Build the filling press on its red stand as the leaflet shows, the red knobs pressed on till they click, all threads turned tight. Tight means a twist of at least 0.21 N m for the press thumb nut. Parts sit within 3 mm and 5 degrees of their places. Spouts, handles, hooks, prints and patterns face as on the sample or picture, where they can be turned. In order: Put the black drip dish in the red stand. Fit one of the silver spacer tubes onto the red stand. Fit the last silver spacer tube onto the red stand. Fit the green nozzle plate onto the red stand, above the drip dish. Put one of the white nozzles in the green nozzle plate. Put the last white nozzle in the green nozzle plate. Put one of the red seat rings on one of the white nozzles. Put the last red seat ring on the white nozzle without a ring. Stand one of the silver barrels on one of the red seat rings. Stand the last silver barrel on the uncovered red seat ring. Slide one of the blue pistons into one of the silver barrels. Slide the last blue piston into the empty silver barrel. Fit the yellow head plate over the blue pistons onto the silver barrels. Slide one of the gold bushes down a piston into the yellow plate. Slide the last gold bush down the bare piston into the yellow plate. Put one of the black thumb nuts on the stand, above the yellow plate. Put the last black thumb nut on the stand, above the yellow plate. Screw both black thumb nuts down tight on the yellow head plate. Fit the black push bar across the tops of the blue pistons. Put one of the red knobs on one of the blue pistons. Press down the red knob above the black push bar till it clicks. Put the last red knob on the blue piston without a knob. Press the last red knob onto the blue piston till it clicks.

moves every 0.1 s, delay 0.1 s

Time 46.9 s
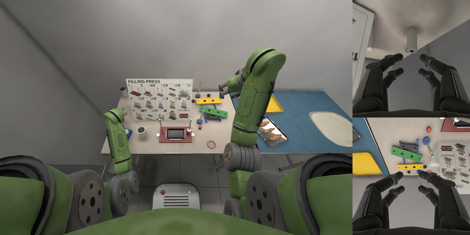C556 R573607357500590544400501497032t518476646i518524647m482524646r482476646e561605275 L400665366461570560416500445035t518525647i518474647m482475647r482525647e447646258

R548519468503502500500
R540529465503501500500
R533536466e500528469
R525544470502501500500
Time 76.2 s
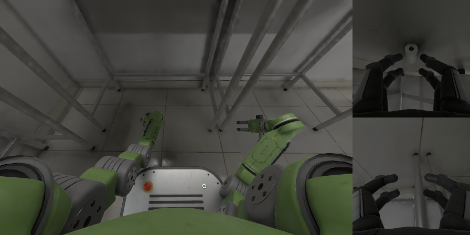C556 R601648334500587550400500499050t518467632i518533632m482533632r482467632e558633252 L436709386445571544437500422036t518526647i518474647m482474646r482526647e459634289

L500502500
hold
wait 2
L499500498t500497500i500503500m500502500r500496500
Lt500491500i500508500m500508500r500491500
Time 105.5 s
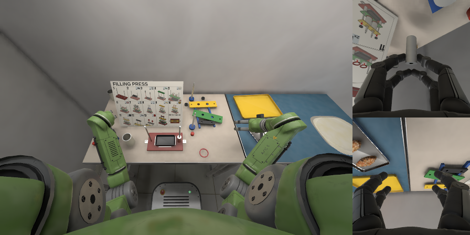C556 R601646334500587550400500499094t518443647i518554647m482553647r482447647e558631252 L401642347457569558420500441017t518516647i518483646m482495643r482507643e450637248

Rt500507500i500490500m500490500r500510500 L551462497500509500500
Rt500508500i500496500m500495500r500505500 L553465494500509499500
Rt500508500i500496500m500496500r500504500 L554466491500509499500
Rt500501500i500499500m500499500r500501500 L554468487500509499500
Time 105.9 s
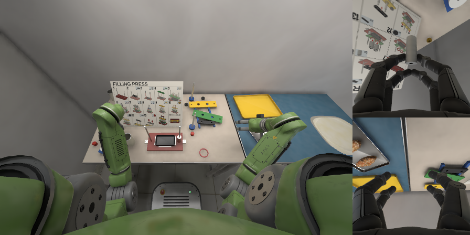C556 R601647334500587550400500499076t518452647i518544647m482544647r482456647e558631252 L424626346465569563413500451017t518516647i518483646m482495643r482507643e452632248

Rt500500499i500492499m500492499r500508499 L554472482499508499500
Ri500498500m500499500r500501500 L553476476499508500500e502486489
Rt500505500e501502501 L550479471500507500500e499486483
Rt500501500m500502500r500498500 L541484468500506499500
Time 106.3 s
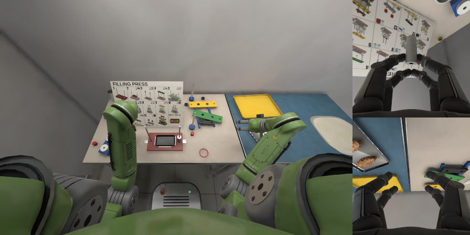C556 R600648334500587550400500499070t518453646i518540646m482540646r482460646e558632252 L447616337472569566407499462017t518516647i518483646m482495643r482507643e452628244

Rt500505500i500494499m500494499r500506499 L532491468500505499500
Rt500502500i500501500m500501500r500499500 L522495473500504499500
Rt500504500i500497500m500496500r500504500 L513498480
Rt500501500i500504500m500503500r500497500 L506500489499501500500
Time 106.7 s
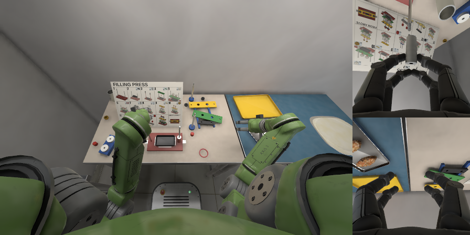C556 R600648334500587550400500499065t518458646i518539646m482539646r482461646e558633252 L460612326477569568405500468017t518516647i518483646m482495643r482507643e449625237

hold
Rm500503500r500497500 L500500499
hold
hold
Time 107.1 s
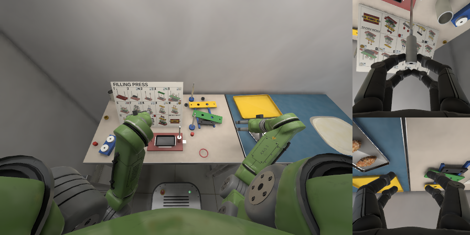C556 R601648334500587550400500499067t518458646i518541646m482541646r482459646e558633252 L461612324477570568405500469017t518516647i518483646m482495643r482507643e448625237

hold
R499499499
R498499499
hold
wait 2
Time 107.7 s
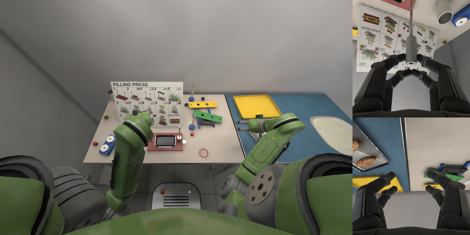C556 R600647334500587550400500499067t518458646i518542646m482541646r482459646e558633252 L461612324477570568405500469017t518516647i518483646m482495643r482507643e448625237

L500504502
L500508504
hold
L499501500
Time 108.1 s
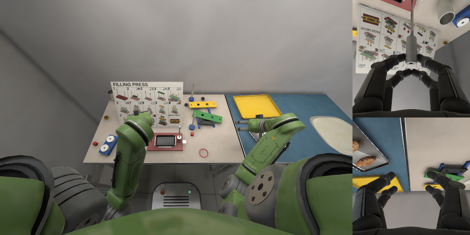C556 R600647334500587550400500499067t518458646i518542646m482541646r482459646e558633252 L461614325477570568405500469017t518516647i518483646m482495643r482507643e449626237

hold
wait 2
L500500499499500501500
L500501499
L499503499
